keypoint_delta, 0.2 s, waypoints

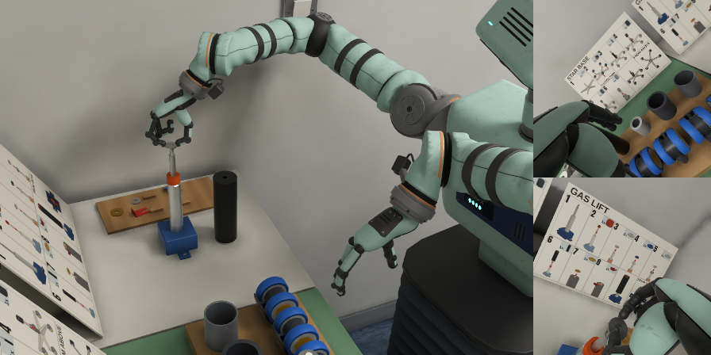R -170 628 1025, 4 98 -21, -100 3 -5, 10, tips 14 23 92, 16 53 92, 5 38 53. L 162 618 666, 0 100 0, 87 0 50, 81, tips 13 10 103, 18 -89 104, 3 -89 105. Base. Camera 873, 2 56 83, 100 -3 0

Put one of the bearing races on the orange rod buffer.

R500515500491500500510500501t500508496i501491496m500500500
